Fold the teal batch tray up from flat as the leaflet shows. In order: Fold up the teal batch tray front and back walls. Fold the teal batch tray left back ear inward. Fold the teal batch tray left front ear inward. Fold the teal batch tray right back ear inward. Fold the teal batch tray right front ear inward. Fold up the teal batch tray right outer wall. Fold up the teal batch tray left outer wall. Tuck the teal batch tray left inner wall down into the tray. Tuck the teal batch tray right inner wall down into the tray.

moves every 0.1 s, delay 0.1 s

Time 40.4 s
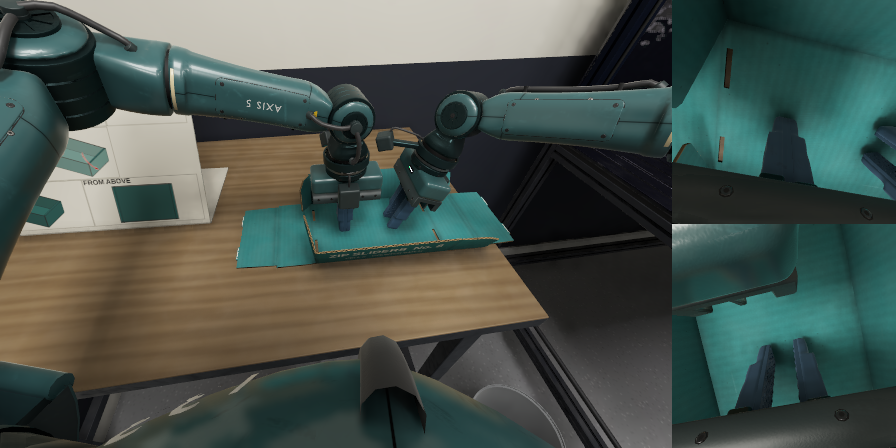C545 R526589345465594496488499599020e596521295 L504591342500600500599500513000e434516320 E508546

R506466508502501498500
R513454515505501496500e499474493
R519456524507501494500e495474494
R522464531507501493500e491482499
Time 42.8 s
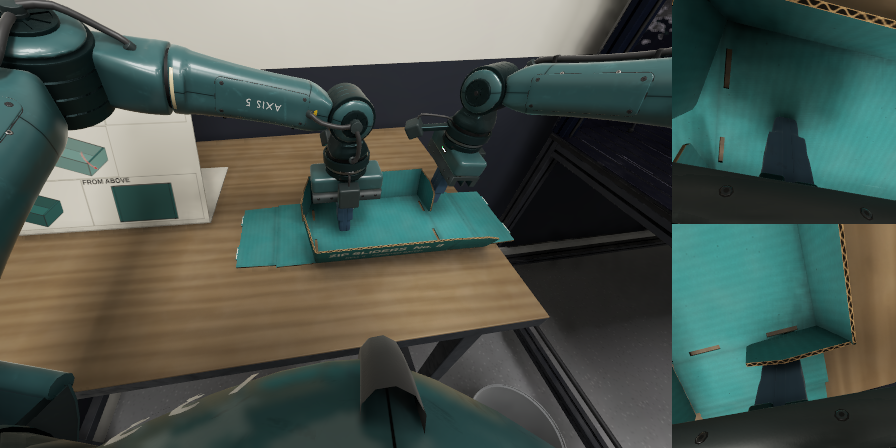C545 R546585356487599505488493599000e595515294 L504591342500600500599500512000e434516320 E508546

R475505510495500501500
R482502509
R492489493e499489498
R499474475501500499500
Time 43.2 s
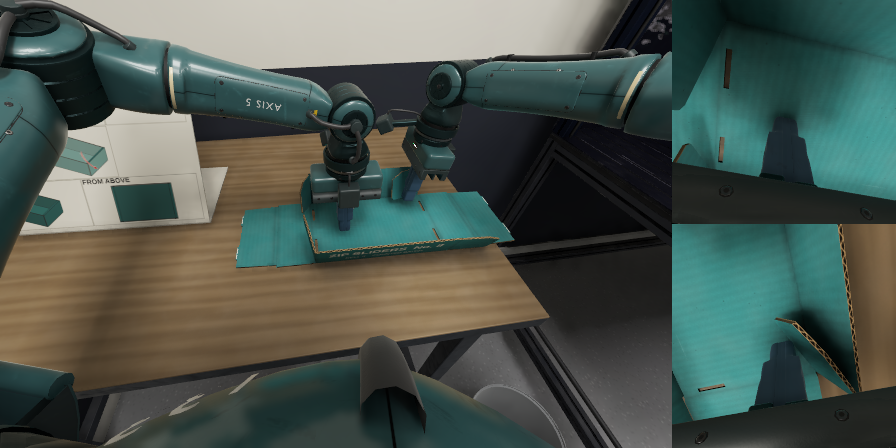C545 R535586359487599498488501599000e585518300 L504591342500600500599500512000e434516320 E508546

R506464467
R510464467500500499500
R516470465499500498500e526477474
R521478462e528481472
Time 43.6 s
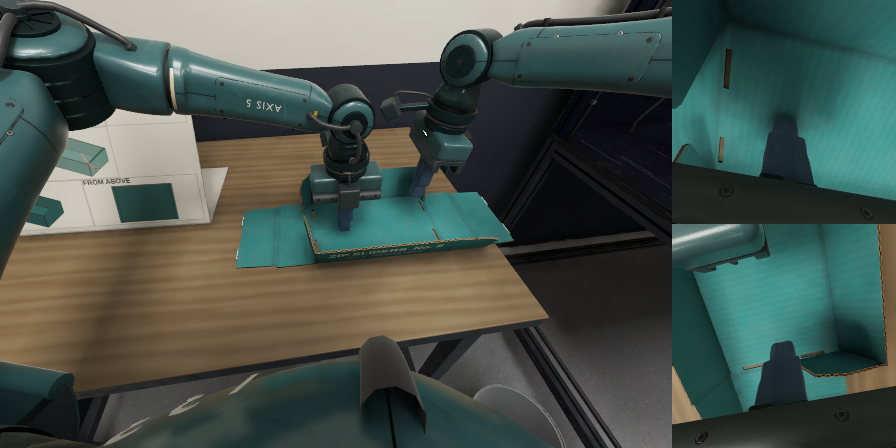C545 R537572345488599499488499599000e596506290 L504591342500600500599500512000e434516320 E508546

R525488459499500499500e532488469
R529497458499500498500e534495467
R530502458e533499466
R529505459500500498500
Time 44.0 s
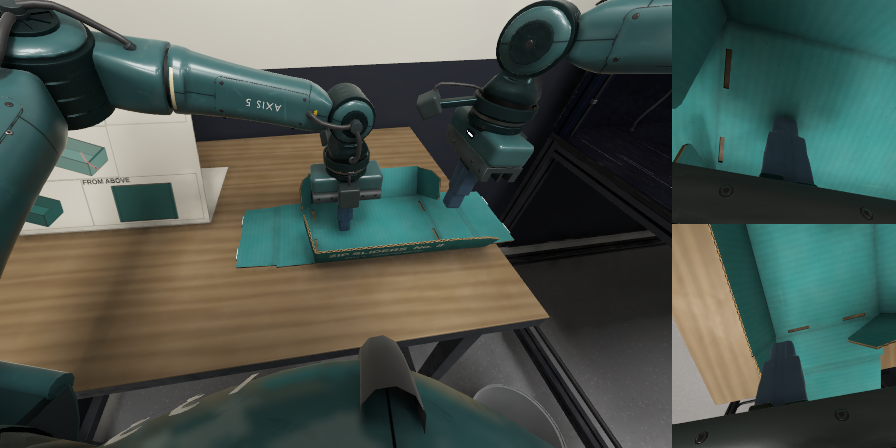C545 R548567327491600499488500599000e610502276 L504590342500600500599500512000e434516320 E508546

R527517466500500498500
R522530475499500498500
R515542488499500498500
R509545501e502514507
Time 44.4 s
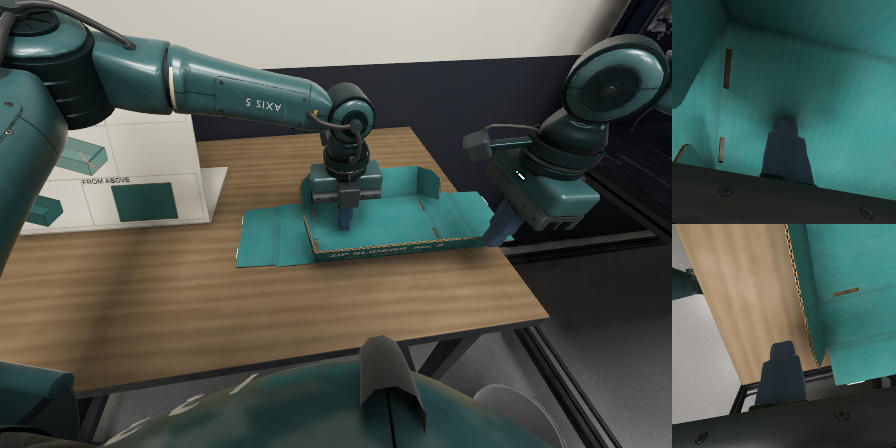C545 R558575314493600500488500599000e619508269 L504590342500600500599500512000e434516320 E508546

R506532523
R505514542500500501500
R501504546500500502500
R495501541500500503500
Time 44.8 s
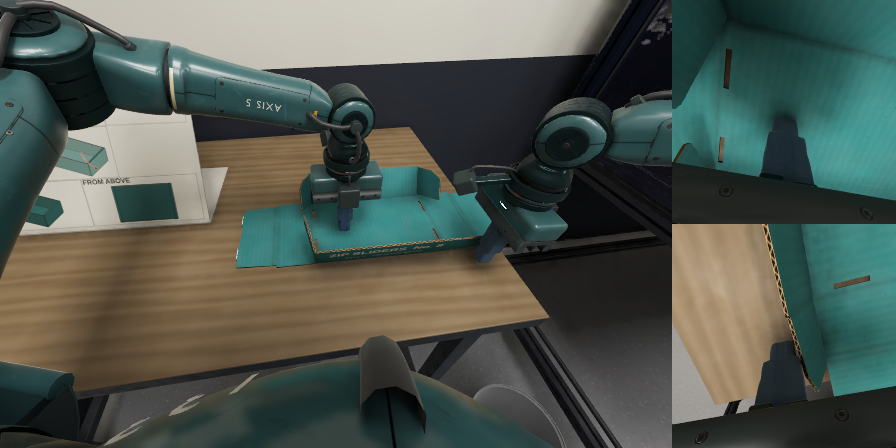C545 R560586323494600499488500599000e616511274 L504591342500600500599500512000e434516320 E508546

R485499533e480501522
R477498527500500502500e477498522
R470498516500500502500e479498519
R467498506500500503500e483499514
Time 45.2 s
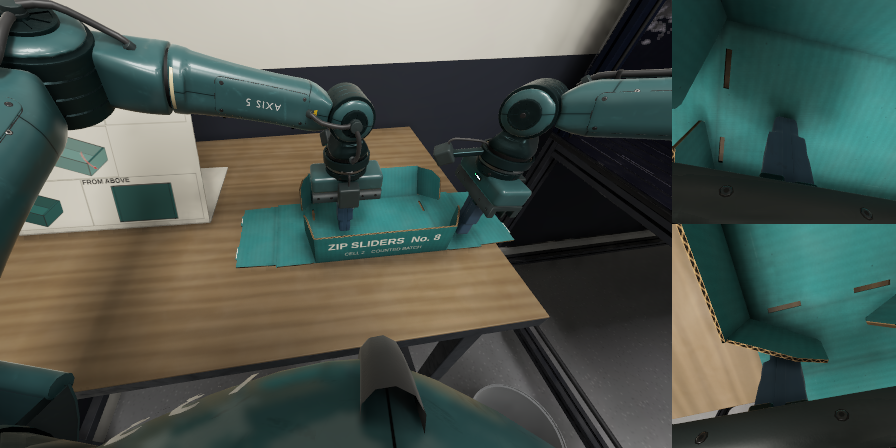C545 R554586337490600498488500599000e608512284 L504590342500600500599500512000e434516320 E508546

R468500496500500503500e488498509
R472503489500500503500
R478504486
R485502488
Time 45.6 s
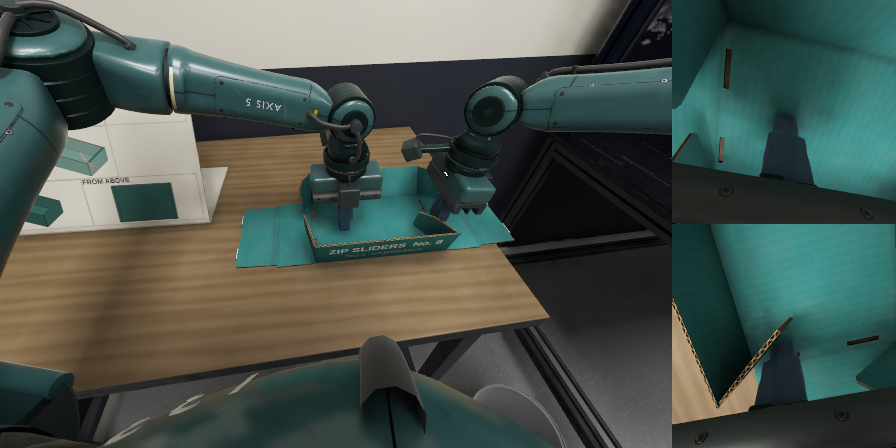C545 R542586336487599498488500599000e602512288 L504591342500600500599500512000e434516320 E508546

R490491502
R494479518
R498470523e488490504
R501467520e490489502
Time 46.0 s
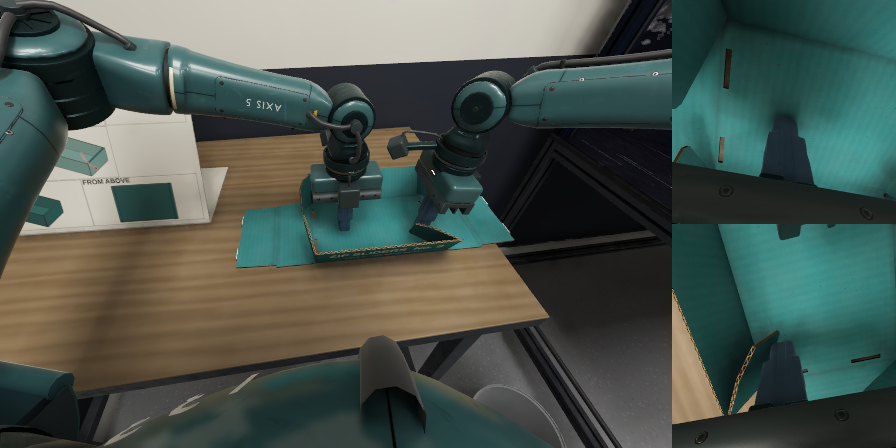C545 R537582336486599499488500599000e600510290 L504591342500600500599500512000e434516320 E508546

R504464516e493488499
R505467513e495489498
R504479508
hold
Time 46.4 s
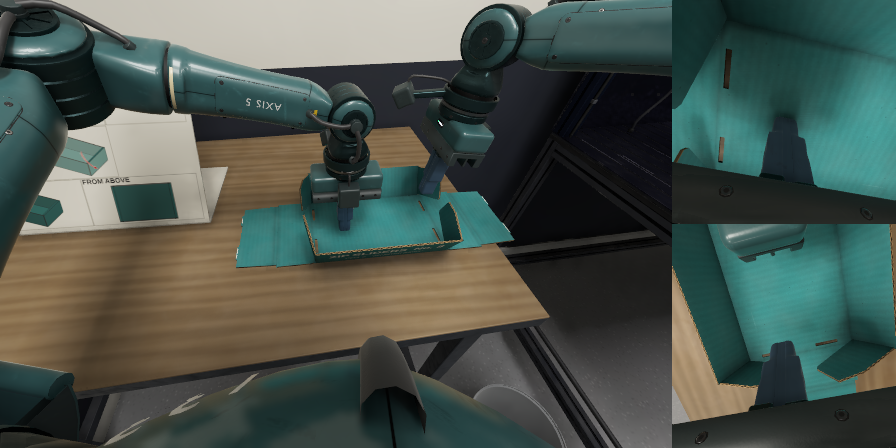C545 R538567343486599498488500599000e596505290 L504591342500600500599500512000e434516320 E508546

hold
R500501501
hold
hold
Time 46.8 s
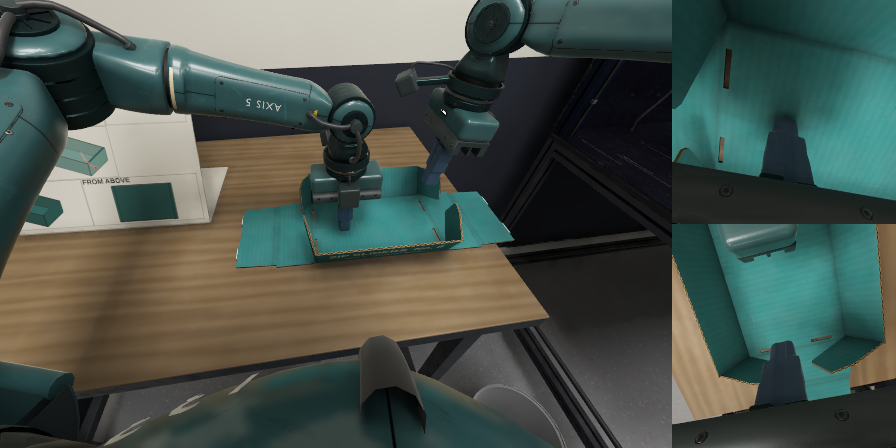C545 R538565343486599498488500599000e596505289 L504591342500600500599500512000e434516320 E508546

hold
R500502502
hold
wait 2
R515500504501515503540 L500510500
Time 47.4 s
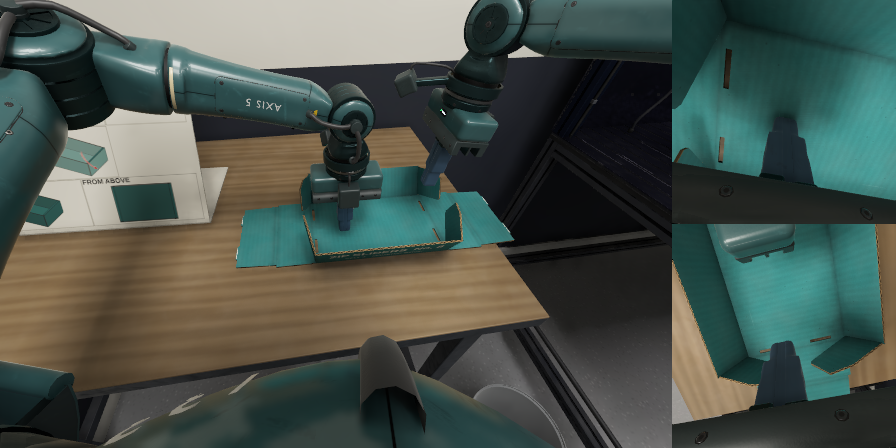C545 R538565344486599498488500599000e596505290 L504591342500600500599500512000e434516320 E508546

R530499507502529505540 L500511500
R539499508503536507540e530499476
R537500509504536507540e527498475
R536501509504536507540e524499476
